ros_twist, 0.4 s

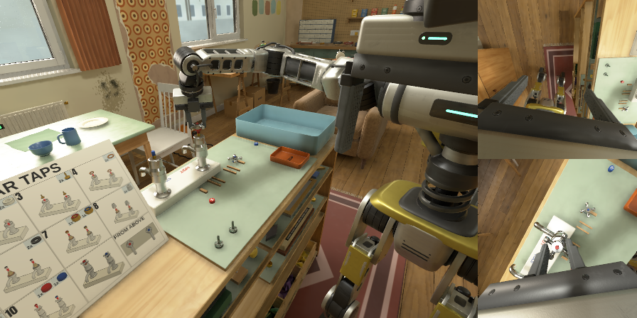R 288 -616 217, -15 -25 -96, -86 52 0, 33. L 404 -1 389, 0 0 -100, 0 -100 0, 110. Base. Camera 649 60 513, -53 -68 -50, -78 63 -4

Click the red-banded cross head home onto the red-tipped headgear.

right_twist: {linear: {x: -0.002, y: -0.003, z: -0.048}, angular: {x: 0.00, y: 0.00, z: 0.00}}
right_gripper: {position: 0.023}
left_twist: {linear: {x: 0.000, y: 0.000, z: 0.000}, angular: {x: 0.00, y: 0.00, z: 0.00}}
left_gripper: {position: 0.110}
cmd_vel: {linear: {x: 0.000, y: 0.000}, angular: {z: 0.000}}
